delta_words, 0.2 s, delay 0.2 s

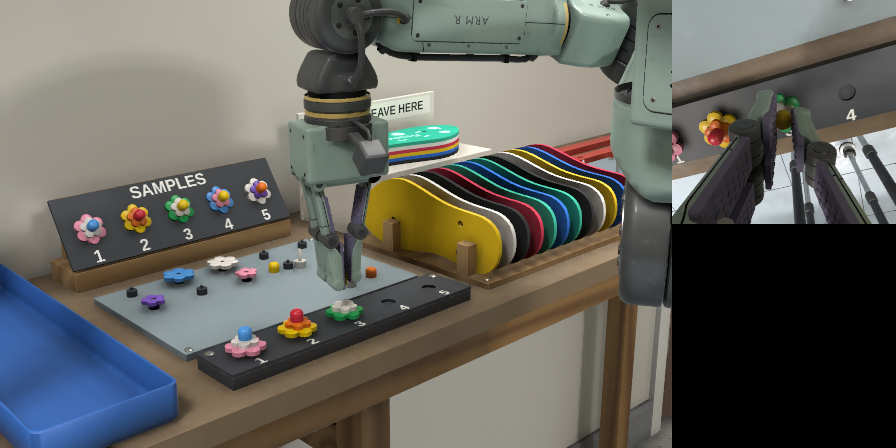R -3 297 831, 0 100 1, 92 0 40, 10. Base. Camera 357, -1 29 96, 100 3 0

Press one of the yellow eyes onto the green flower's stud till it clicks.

R right 1 down 2 near 4 tipaway 0 close 3 B500500500
